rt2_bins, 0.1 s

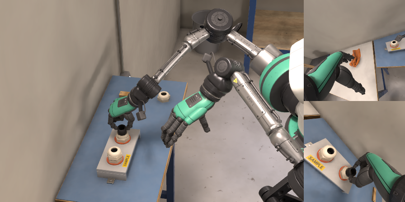R 590 -365 97, -8 -18 -98, 93 -36 -1, 15, tips 15 27 124, 15 68 125, 7 45 62, -10 43 55, -22 42 51. L 487 -1 344, 0 0 -100, -100 0 0, 96, tips 15 12 123, 21 -106 124, 4 -106 125, -13 -107 122, -28 -104 102. Camera 845 956 1243, -21 -76 -61, -96 29 -3

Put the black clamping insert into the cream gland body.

0 128 128 128 138 124 128 255 128 128 128 128 128 128 128 128 128 128 128 128 128 128 128 128 128 128 128 128 128 0 128 128 128 128 128 128 128 128 128 128 128 128 128 128 128
